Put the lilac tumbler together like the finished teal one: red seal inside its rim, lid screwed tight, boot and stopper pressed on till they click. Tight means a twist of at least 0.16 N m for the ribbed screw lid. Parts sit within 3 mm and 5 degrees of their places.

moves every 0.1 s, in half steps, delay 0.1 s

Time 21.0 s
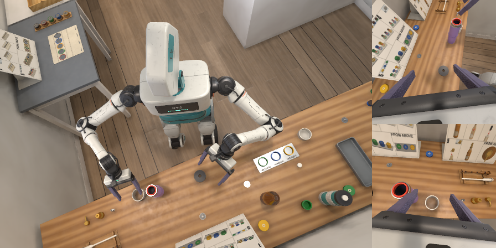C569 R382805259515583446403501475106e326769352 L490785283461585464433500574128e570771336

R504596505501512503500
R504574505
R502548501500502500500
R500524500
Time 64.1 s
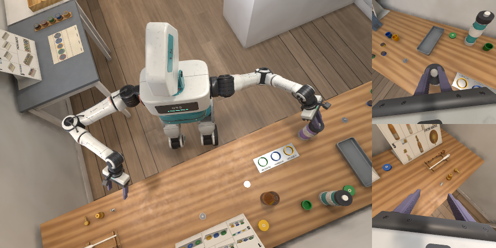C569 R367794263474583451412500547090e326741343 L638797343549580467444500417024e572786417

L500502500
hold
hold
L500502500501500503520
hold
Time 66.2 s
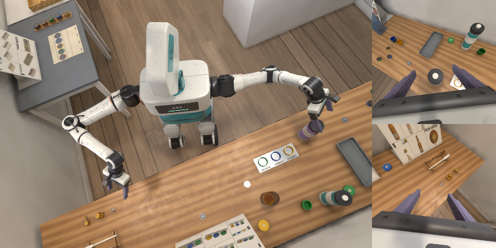C569 R367794263474583451412500547090e326741343 L638780343548582467444499417120e580777413

hold
hold
hold
hold
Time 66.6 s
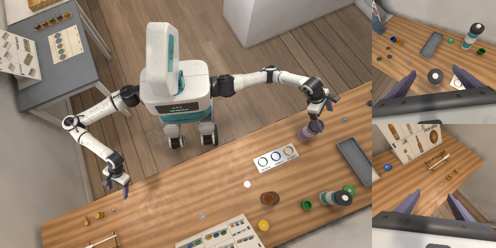C569 R367794263474583451412500547090e326741343 L638780343548582467444499417120e580777413

hold
hold
hold
hold
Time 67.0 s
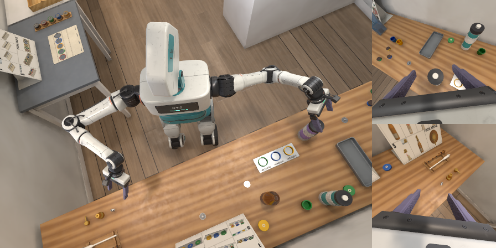C569 R367794263474583451412500547090e326741343 L638780343548582467444499417120e580777413

done
